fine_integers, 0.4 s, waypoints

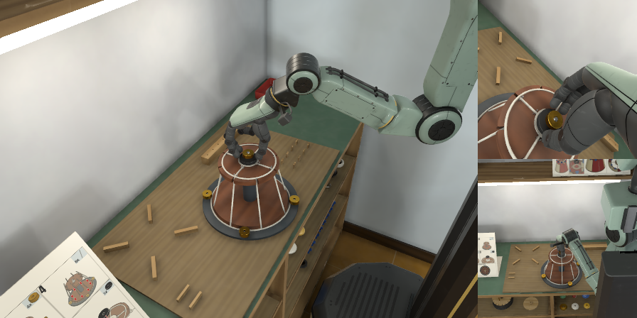R 482 214 202, 1 0 -100, 98 18 1, 39, tips 20 27 149, 31 86 150, 8 86 150, -13 49 79. Base. Camera 105 840 779, 42 -65 -63, -86 -51 -5
48247,21373,20190,19984,24084,76,3930,1976,2738,14895,3058,8591,14976,821,8564,14999,-1324,4872,7945,0,0,0

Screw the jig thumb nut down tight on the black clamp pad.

48345,21344,20289,14377,27873,296,3957,1992,2668,14909,3055,8534,14975,821,8570,14911,-1329,4889,7843,-2,0,-7
